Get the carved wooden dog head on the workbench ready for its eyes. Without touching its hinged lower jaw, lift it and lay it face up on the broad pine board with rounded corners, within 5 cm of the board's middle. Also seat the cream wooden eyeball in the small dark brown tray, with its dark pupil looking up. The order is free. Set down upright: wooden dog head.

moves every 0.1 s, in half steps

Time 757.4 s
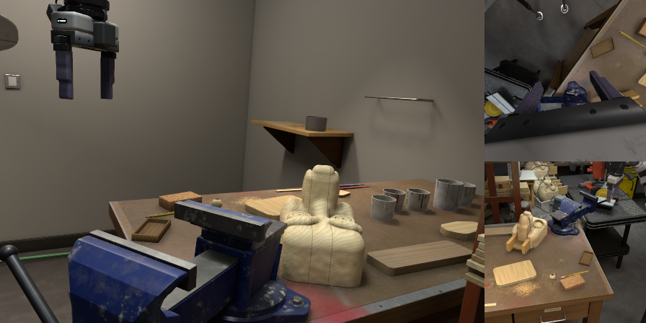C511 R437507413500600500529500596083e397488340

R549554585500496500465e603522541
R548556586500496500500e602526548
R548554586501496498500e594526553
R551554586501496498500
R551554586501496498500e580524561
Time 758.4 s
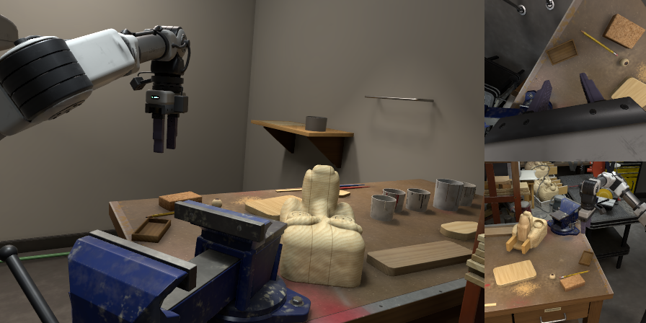C511 R461534455500600499523501597055e439499371

R552554587501496498500e542520576
R551554586501496498500e538520579
R549554585501494498500e536524580
R551554586e532530582
R551556586502496501500e528532585
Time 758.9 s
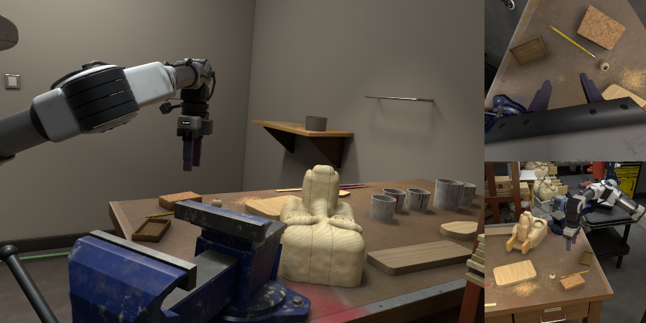C511 R475550480500600499518501598055e450505391

R551556586502496501500e523534586
R551554586501496498500e519536589
R552554584501496498500e513538592
R544548573501496498500e507534582
R535538556e502528565
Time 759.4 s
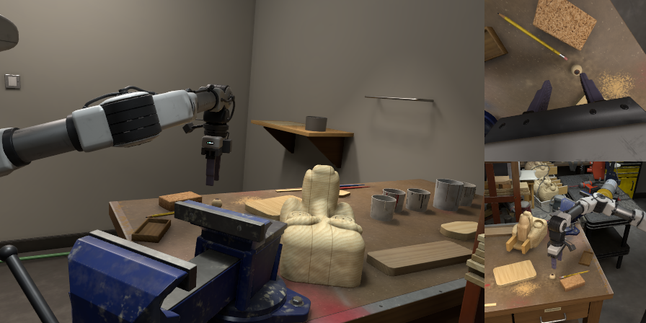C511 R487563500500600499515501599055e454514415

R523522536501498498500e499516538
hold
hold
hold
hold
hold
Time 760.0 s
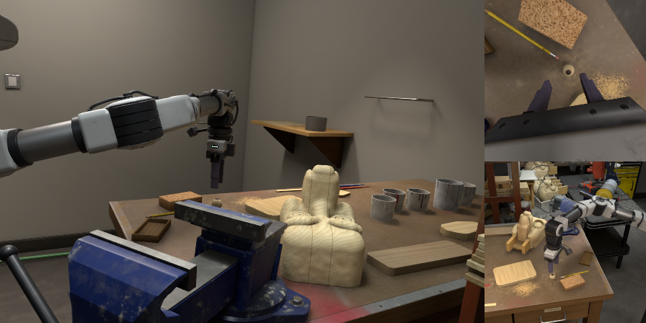C511 R489565503500600500514500599055e454516420

hold
R503498499
hold
hold
R500504500
R504526505
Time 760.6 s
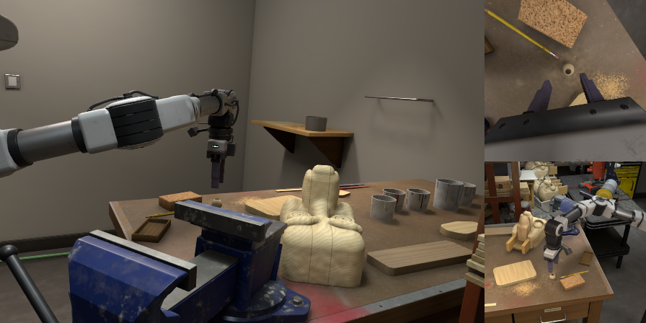C511 R489565503500600500514500599055e454516420

R507550508
R507562508
R503558506
R501550503e504520500
R499544502e502512497
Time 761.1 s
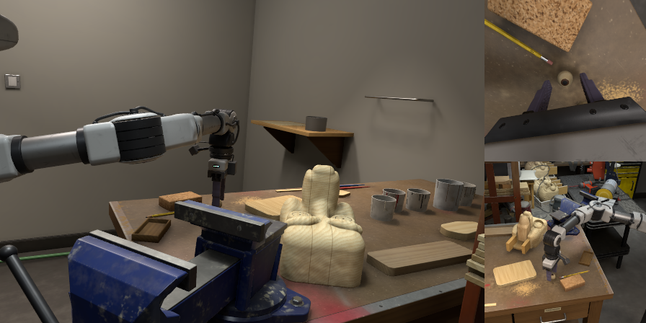C511 R490579505500600500514500599055e456523421

R502526501e501508498
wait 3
R500500500500500500460
R500500500500500500460
R500500500500500500460
hold
hold
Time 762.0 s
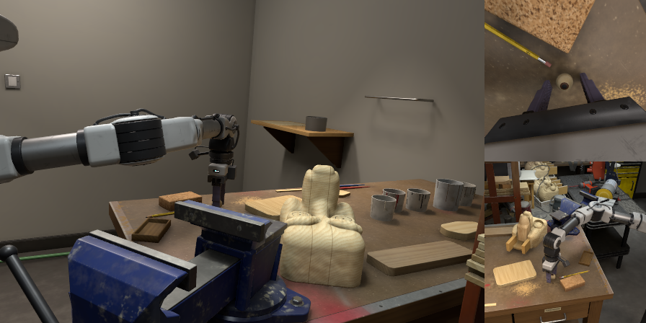C511 R491581505500600500514500599055e456524421

hold
R500500500500500500460
R500500500500500500461
hold
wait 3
R498466499
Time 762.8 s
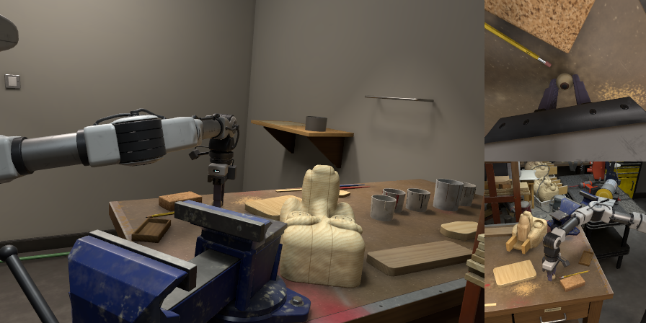C511 R491581505500600500514500599029e456524421

R495432493500498500500
R482414474
R466426451500498500500e496454442
R450454429500498500500e496460413
R440482414499496502500e494472396
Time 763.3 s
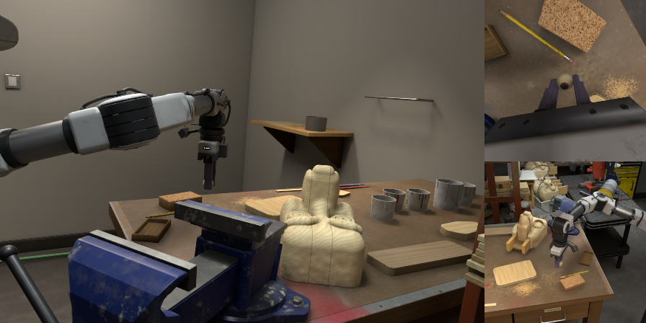C511 R482565494501600500512500599029e454515410

R433498407
R432504405501498503500
R432506405501498503500e480494393
R434506406499498502500e474494399
R433504407499498502500e469492405
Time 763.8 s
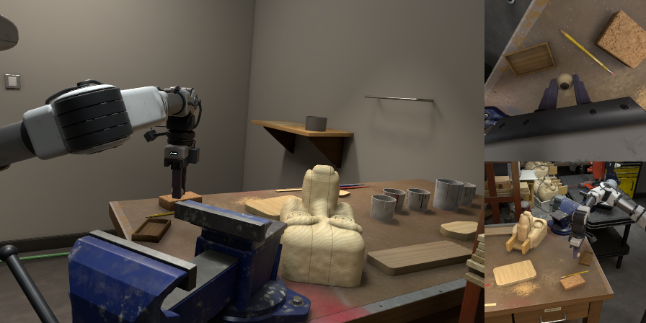C511 R465565470501600500510500599029e450512383

R435504411499496502500e465498407
R446504424e468502422
R460504445e474502444
R478502469
hold
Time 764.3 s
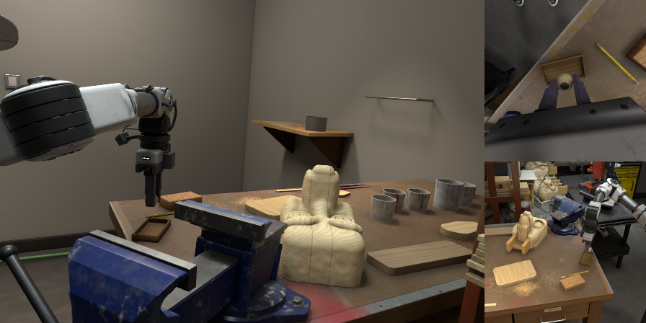C511 R455566455500600500509500600029e443511365

hold
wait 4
R499502502
hold
hold
hold
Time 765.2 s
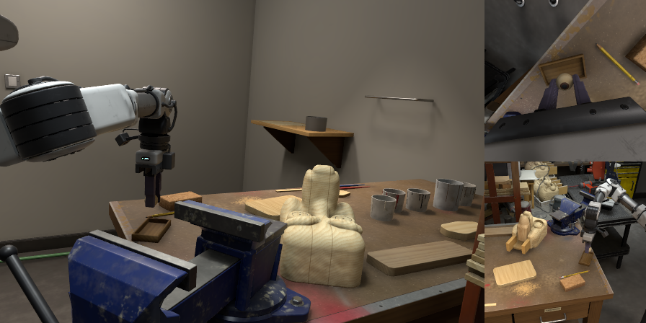C511 R455566455500600500509500600029e443512366

R505526496
R508552493
R508560493
R505550496
R501536498
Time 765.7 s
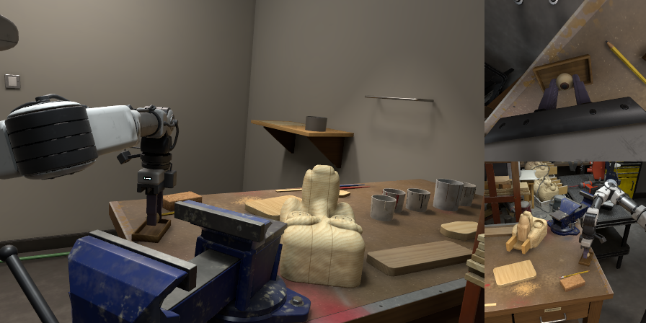C511 R456577454500600500508500600029e444517364

R498524499
R500512500
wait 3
R500500500500500500519
hold
hold
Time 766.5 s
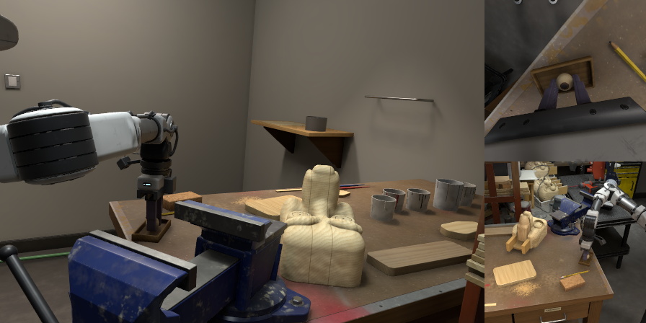C511 R456580454500600500509500600029e444519364

hold
hold
hold
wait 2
R500496500e498490499
R500484500e498478499
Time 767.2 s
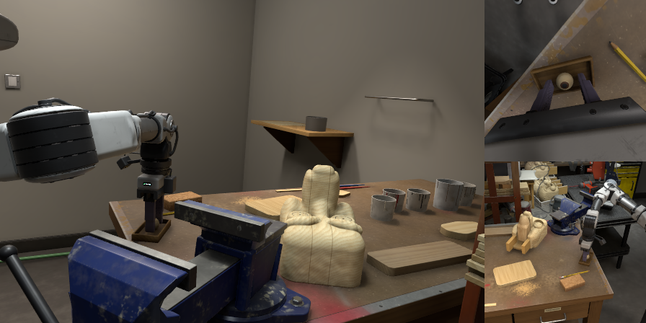C511 R456580454500600500509500600048e444518364

R500468500e498464499
R500454500e498456499
R500448500e498454499
R500452500e500456500
R500456500e500456500
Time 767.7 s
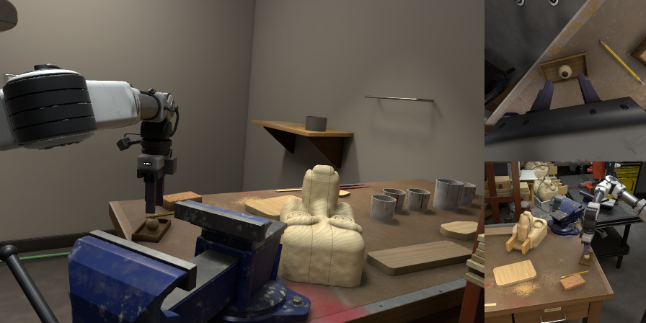C511 R456569454500600500509500600048e444508364

R500458500e500458500
R500460500e500460500
R500460500e500460500
R500464500e500462500
R500476500e503468499
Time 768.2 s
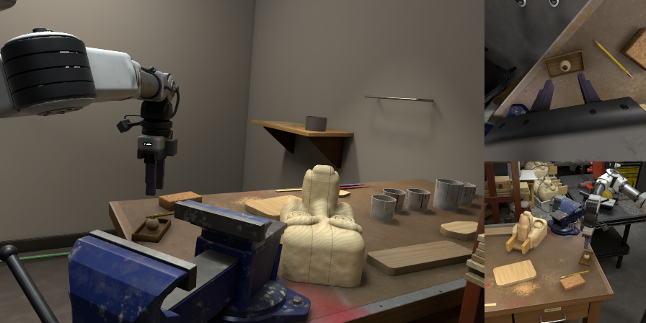C511 R456558454500600500509500600048e444497364

R500490500
hold
hold
hold
hold
R524486493503514502540
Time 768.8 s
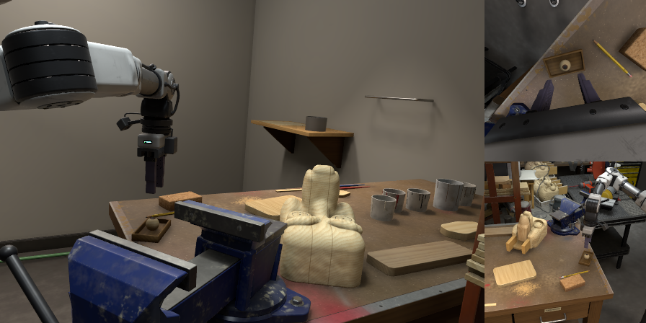C511 R456557454500600500509500600048e444495364

R552476485507528504540
R571468480508536507540
R573466481508536507540e491494488
R573464481508538507540
R573466479508538507532
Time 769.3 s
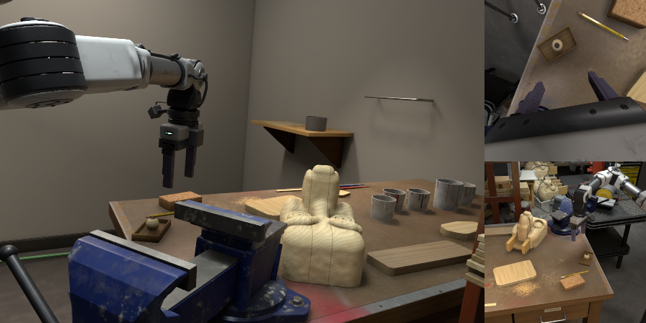C511 R472549450496600507537495593088e442495361

R573466479508538507500
R575466480508538507500
R575466480507538504500e502490508
R573466481506538506500e501486510
R573466479508538507500e503490511
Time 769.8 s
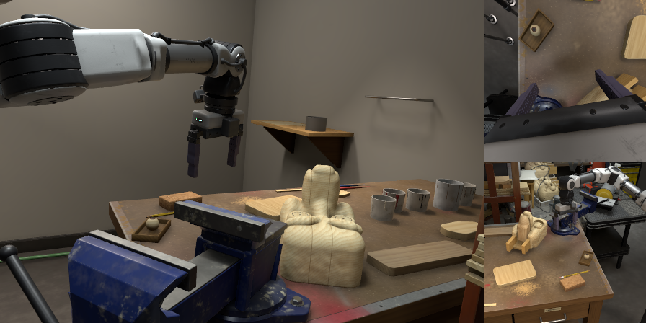C511 R491540445494599516566492575110e442494362

R575466480508540507500
R575468480509540505500
R574468482509538505500
R575472480508538507500
R577476481506538506500e512494532
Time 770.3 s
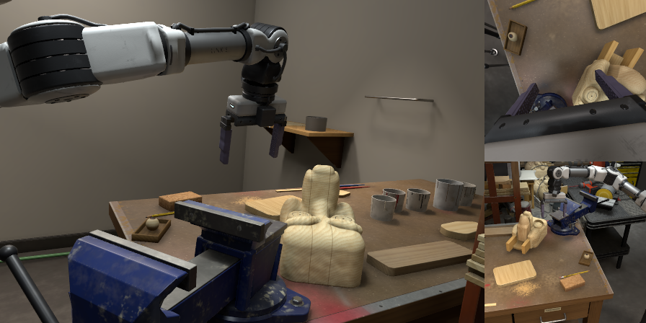C511 R509533440495597525586492550110e445494367

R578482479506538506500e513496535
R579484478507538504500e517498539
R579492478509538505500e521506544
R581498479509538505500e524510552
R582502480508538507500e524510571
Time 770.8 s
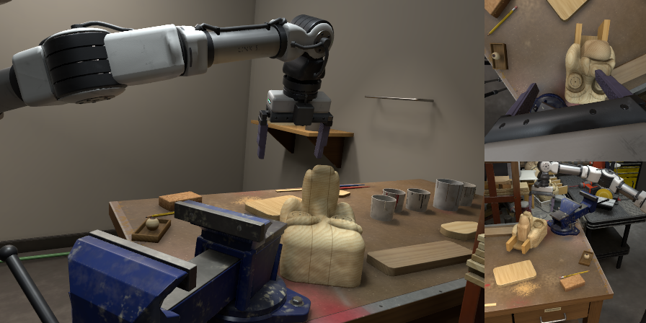C511 R531529434499594533599496514110e450494379

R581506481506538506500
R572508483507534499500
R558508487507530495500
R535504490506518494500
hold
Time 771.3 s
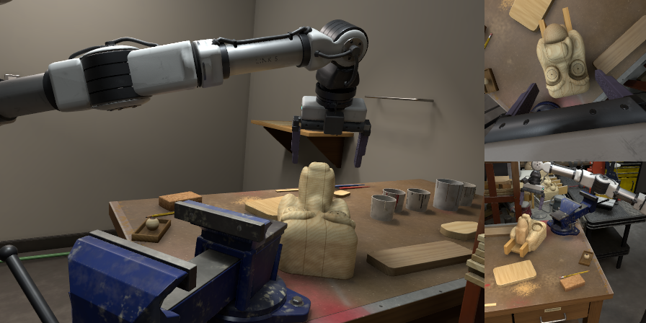C511 R547530429508592539599497487110e455497393

hold
hold
hold
R499498518
R498498536502500501500
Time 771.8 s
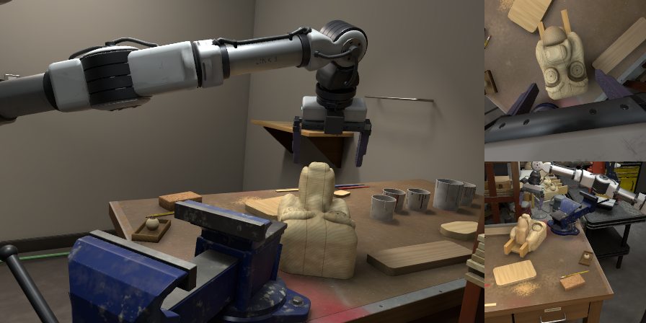C511 R547530432509592539599496487110e455497393

R498498545
R498498533
R498498520
hold
hold
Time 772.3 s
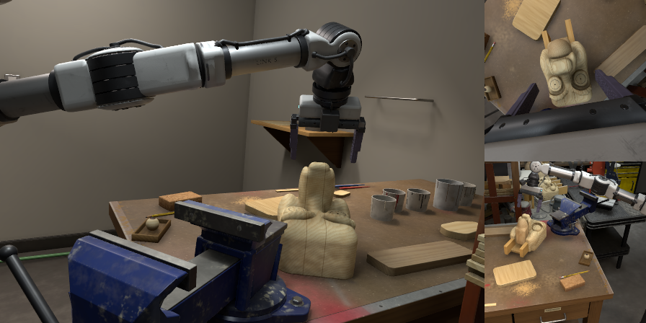C511 R547529438509591539599496487110e455497397

hold
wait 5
R501522514
R502546529501500503500
R504564539500498504500
R504566541
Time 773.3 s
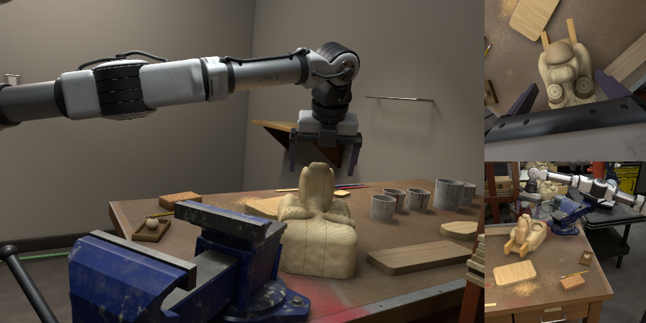C511 R547537442507592540599498487110e456501399

R503560536
R503550527
R503540523
R503532520
R501518510
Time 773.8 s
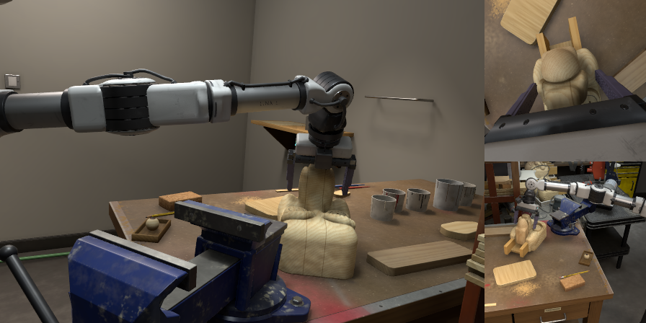C511 R548550450506592539599498488110e458507402

R501506503
hold
R500500500
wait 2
R500500500499500502460
R500500500499500502460
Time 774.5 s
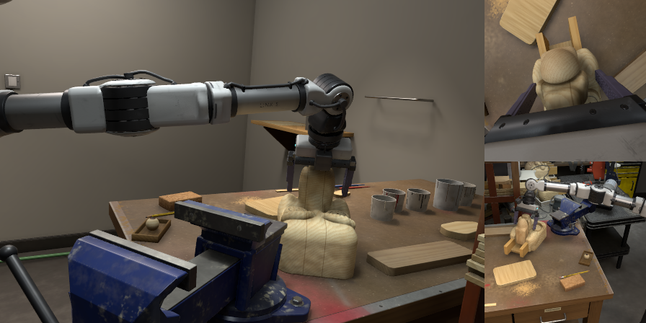C511 R548550450506592539599499488110e458508403

R500500500500500500460
hold
R500500500500500500460
R500500500500500500460
R500500500500500500460
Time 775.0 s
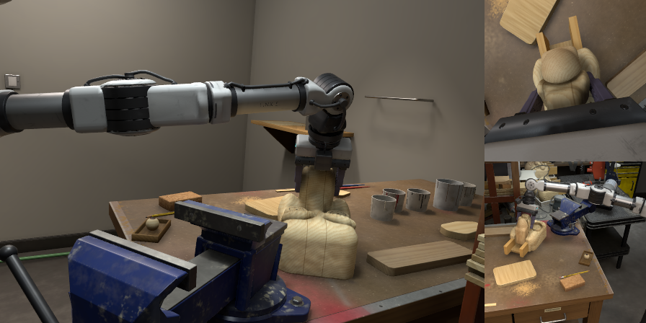C511 R548550450506592539599499488074e458508403

R500500500500500500490
R500500500500500500490
R500500500500500500490
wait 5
R501484494514500499500e495494468
R500466488530500496500
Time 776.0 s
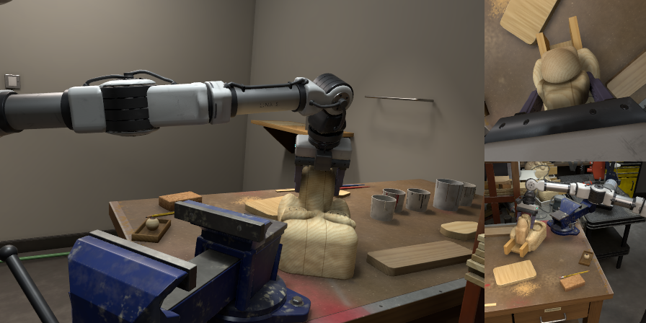C511 R548550450506591542599499488074e458508401

R499448486539500496500
R496438495537498495500
R494428510523500497500
R493416517
R492416523
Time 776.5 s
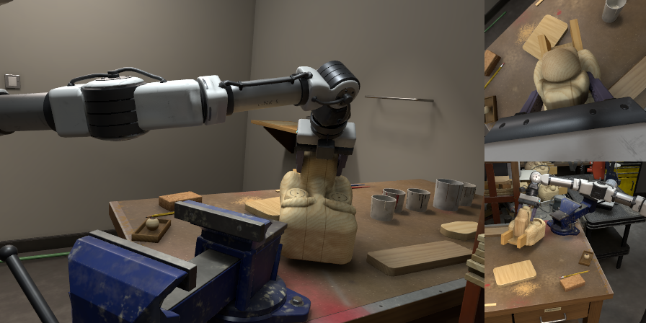C511 R547536450509578561599499487074e456506390

R494432519
R497460514
hold
hold
hold
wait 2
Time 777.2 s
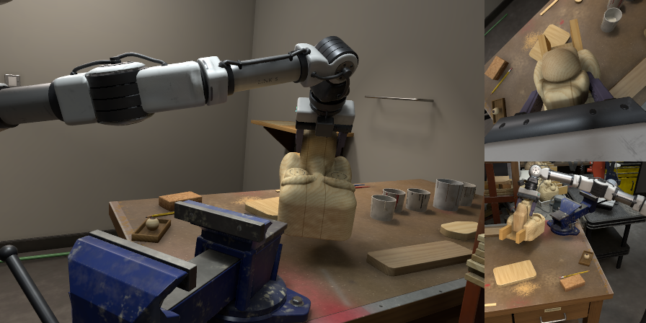C511 R547528453509579561599499487074e456502395

R497492498
hold
hold
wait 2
Re501512503
Re503522506
